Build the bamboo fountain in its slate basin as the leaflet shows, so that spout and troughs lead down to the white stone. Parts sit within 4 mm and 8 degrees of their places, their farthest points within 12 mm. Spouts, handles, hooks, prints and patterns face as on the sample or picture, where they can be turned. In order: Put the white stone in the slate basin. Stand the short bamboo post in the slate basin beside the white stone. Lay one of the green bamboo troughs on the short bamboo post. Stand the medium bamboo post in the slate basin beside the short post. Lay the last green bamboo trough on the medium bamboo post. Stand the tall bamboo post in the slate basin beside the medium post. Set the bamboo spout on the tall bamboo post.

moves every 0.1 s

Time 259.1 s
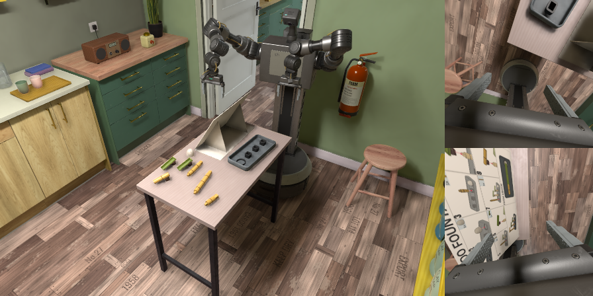C537 R483723674500600500409500542110e483644736 L595729678500600500409500542110e649637655

hold
R500498500 L500498500
R500495500e500495500 L500495500e500495500
R500490500e500490500 L500490500e500490500
R501485500e500485500 L500485500e499485499
R501481501e500481500 L500481501e500481500
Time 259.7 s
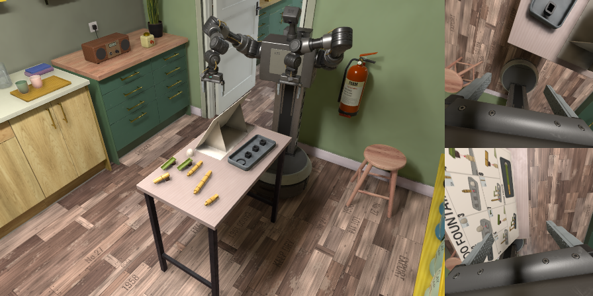C537 R483719674500600500409500542110e483640736 L595726678500600500409500542110e649634655

R500476500e501477500 L500476501e501477501
R500472500e502475500 L501473500e502475502
R500472500e501475500 L500473500e502475501
R501476500e500477500 L500476500e500477500
R500479500e499479500 L500479500e500478500
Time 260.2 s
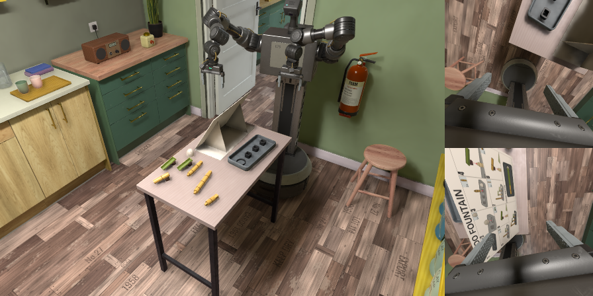C537 R483707674500600500409500542110e483628736 L595714678500600500409500542110e650622656

R500479500e500479500 L500479500e500478500
R500478500e500478500 L500477500e501478500
R500478500e500478500 L501478500e500479499
R500477500e500477500 L501478500e500478500
R500478500e500478500 L501479500e499478500
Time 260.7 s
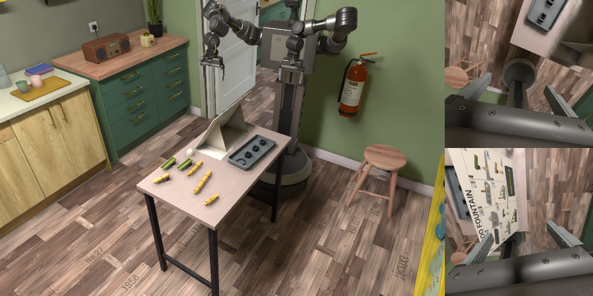C537 R483696674500600500409500542110e483617736 L595703678500600500409500542110e650611656

R500478500e500478500 L500478500e500478500
R500479500e499479500 L500479500e500479500
R500478500e500478500 L500478500e500478500
R500477500e500477500 L500477500e500477500
R501477500e500477500 L500476500e500477500
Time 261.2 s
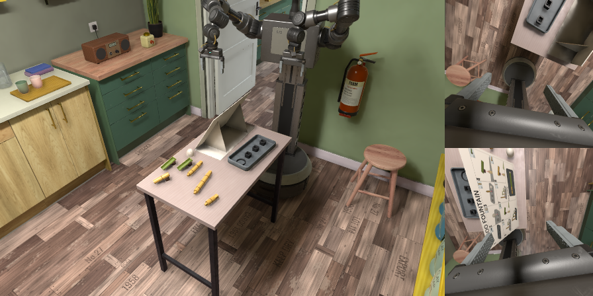C537 R482683674500600500409500542110e483606736 L595690677500600500409500542110e650599656

R501477501e500477500 L500477501e500477500
R500478501e500478500 L500478501e500478500
R500478500e500479500 L500479500e500479500
R500480500e500480500 L500480500e500480499
R500480500e500479500 L500480500e500479499
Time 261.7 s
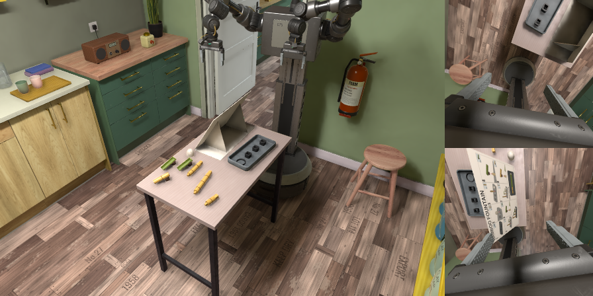C537 R483672674500600500409500542110e483595736 L595679678500600500409500542110e650588656

R500479500e500479500 L500479500e500479500
R500478500e500479500 L500479500e500479500
R500479500e500479500 L500479500e500479500
R500482500e499480500 L501482500e499480499
R500487500e498484499 L501487500e497484498
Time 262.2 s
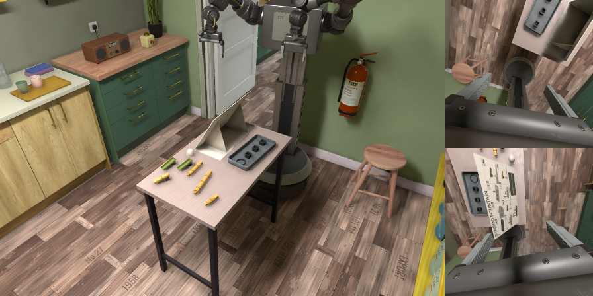C537 R483662674500600500409500542110e483584736 L595669678500600500409500542110e650578656

R500492500e498490500 L500492500e498490498
hold
hold
hold
hold
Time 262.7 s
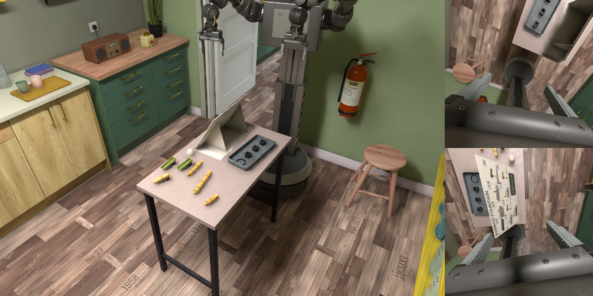C537 R482660674500600500409500542110e483582736 L595667677500600500409500542110e649575655

hold
B500500498
B500500492
B500500484
B500500476
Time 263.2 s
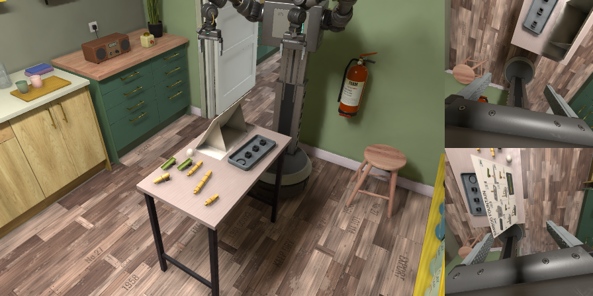C537 R480660678500600500411500545110e482582739 L592667678500600500411500545110e647575654

R499500502 B501500468
B501500461
R499500502 B501500454
L499500501 B500500449
B500500442
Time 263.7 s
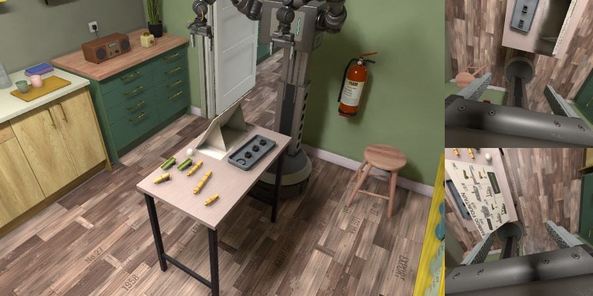C537 R468660697500600500418500557110e478582759 L579667681500600500418500557110e629575650

R500499501 B501500436
L500499501 B501500430
R499500502 L499499501 B501500427
B501500422
B501500419
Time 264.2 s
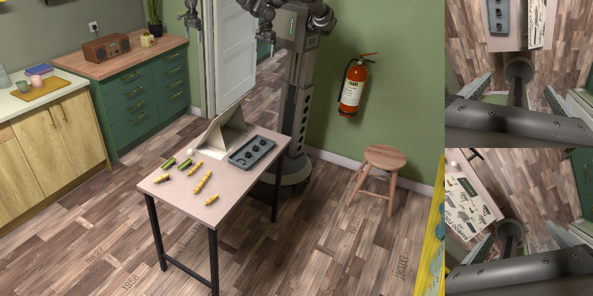C537 R452660741500600500437500578110e479582793 L554667695500600500437500578110e597575650

B501500417
B501500415
B501500414
B501500413
B501500412
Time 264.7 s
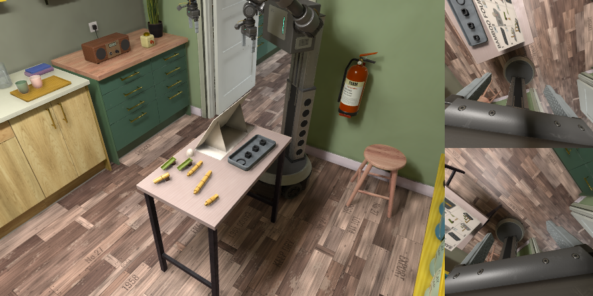C537 R450660792500600500464500593110e491582833 L533667716500600500464500593110e560575661

B501500414
B501500414
B501500416
B501500420
B501500424
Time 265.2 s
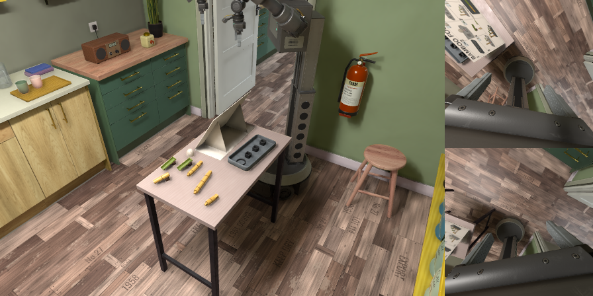C537 R463660840500600500494500600110e515582867 L519667743500600500494500600110e528575682

B501500427
R500499499 B501500432
B501500437
B501500442
B500500449
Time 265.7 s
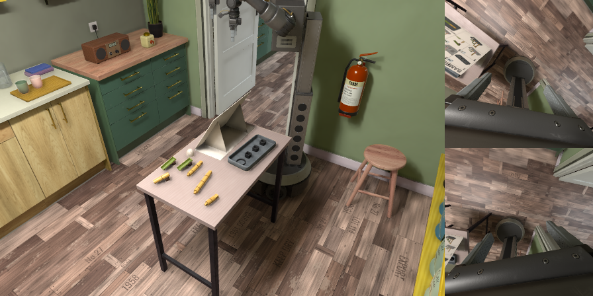C537 R480660870500600500515500599110e540582887 L515667763500600500515500599110e509575704

B500500456
R500499498 B501500463
B501500470
R499500498 L499500498 B500500477
B500500484
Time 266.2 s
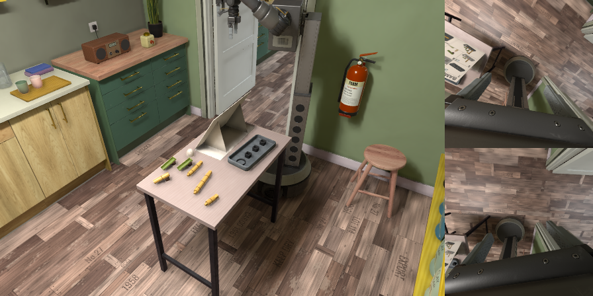C537 R494660886500600500528500596110e555582895 L515667776500600500528500596110e501575718

R499500498 L500500498
hold
hold
hold
hold
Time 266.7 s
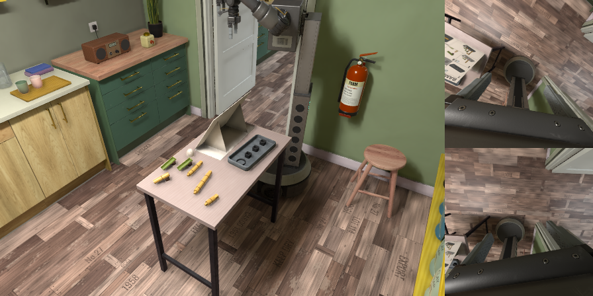C537 R495660887500600500529500596110e556582896 L514667776500600500529500596110e500575719

hold
hold
B504500499
B512500497
B523500495
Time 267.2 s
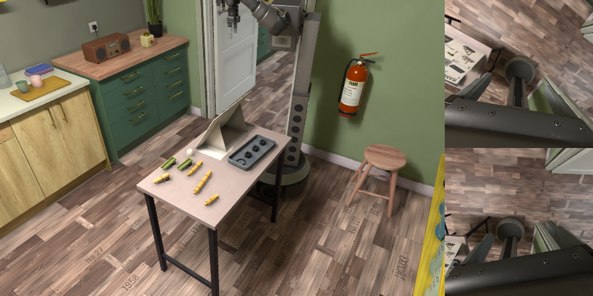C537 R494660887499600500529500596110e555582896 L514667777500600500529500596110e498575720

B534500492
B544500490
B553499488
B559499487
B563499487
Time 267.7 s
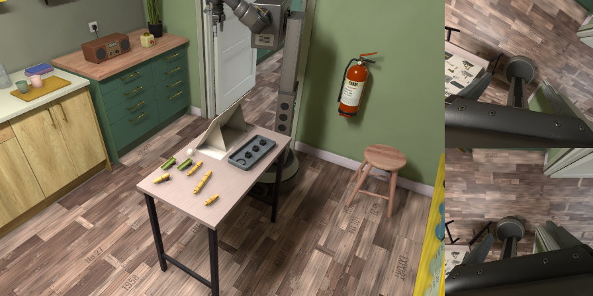C537 R473660901500600500533500594110e537582906 L487667789500600500533500594110e474575731

B565499488
B566499486
B565499487
B561499488
B556499489
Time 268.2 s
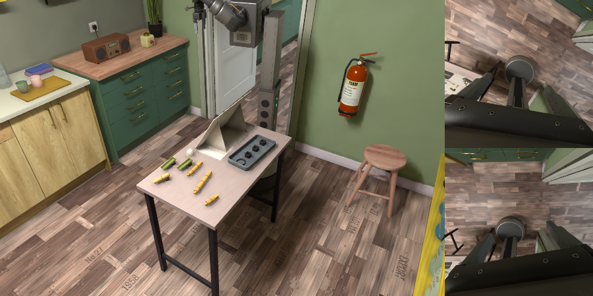C537 R449660916500600500537500593110e512582920 L459667804500600500537500593110e440575749

B548499490
B539500493
B529500495
B517500496
B507500497
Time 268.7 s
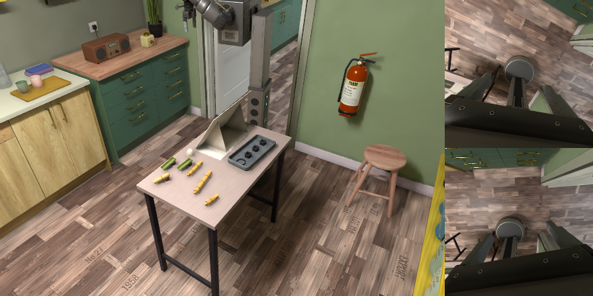C537 R434661926500600500540500592110e498582928 L441667814500600500540500592110e422575759

hold
hold
hold
hold
hold
